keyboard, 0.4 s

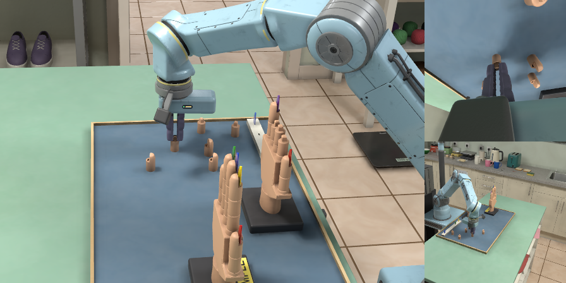R -45 640 1105, 0 100 -1, 100 0 5, 7. Camera 688, 2 51 86, 100 -5 0

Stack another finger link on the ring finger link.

> r1 x7
